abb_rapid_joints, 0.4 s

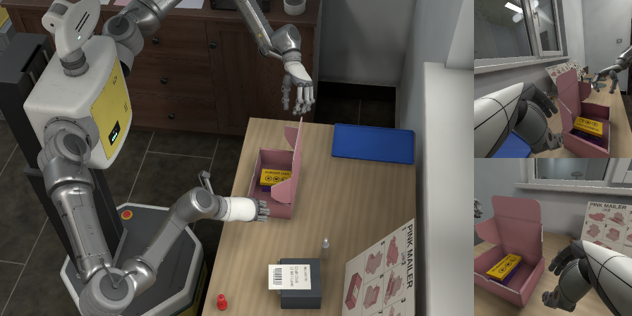R joints 48 67 -78 135 12 -49 112, 533 -119 864, 4 51 -86, 100 3 6, 40, tips 14 22 134, 24 79 135, 7 79 135, -11 80 131. L joints 90 78 -125 105 32 30 78, 606 237 933, -12 -56 -82, -71 62 -32, 40, tips 14 -23 134, 25 -79 136, 7 -79 135, -11 -80 131. Torso joints 666. Base. Camera 777 -1094 2259, -17 63 -76, 98 19 -6
T_ROB_R: MoveAbsJ [47.9,67.4,-77.9,134.6,11.8,-48.6,112.2], vmax, fine, tool0;
T_ROB_R: g_MoveTo 40.5;
T_ROB_R: Set_thumb [14.0,22.4,133.9];
T_ROB_R: Set_index [24.5,79.0,134.8];
T_ROB_R: Set_middle [6.8,79.1,134.9];
T_ROB_R: Set_ring [-10.9,79.9,130.9];
T_ROB_L: MoveAbsJ [89.8,77.6,-125.0,104.6,31.8,30.2,77.6], vmax, fine, tool0;
T_ROB_L: g_MoveTo 40.0;
T_ROB_L: Set_thumb [14.0,-22.7,133.9];
T_ROB_L: Set_index [24.7,-78.7,135.7];
T_ROB_L: Set_middle [6.5,-79.1,135.0];
T_ROB_L: Set_ring [-11.3,-79.6,131.3];
Set_torso [666.0];
Set_base [0.0,0.0,0.0];

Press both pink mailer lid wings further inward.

T_ROB_R: MoveAbsJ [39.5,66.6,-67.8,123.0,12.1,-24.9,117.9], vmax, fine, tool0;
T_ROB_R: g_MoveTo 40.4;
T_ROB_R: Set_thumb [14.3,22.3,133.8];
T_ROB_R: Set_index [24.5,79.1,134.7];
T_ROB_R: Set_ring [-10.9,80.0,130.8];
T_ROB_L: MoveAbsJ [82.1,76.8,-118.9,104.9,44.1,29.7,79.6], vmax, fine, tool0;
T_ROB_L: g_MoveTo 40.5;
T_ROB_L: Set_thumb [13.8,-22.4,133.9];
T_ROB_L: Set_index [25.0,-78.5,135.4];
T_ROB_L: Set_middle [6.5,-79.3,135.1];
T_ROB_L: Set_ring [-11.4,-79.3,131.3];
Set_base [0.2,0.1,0.0];
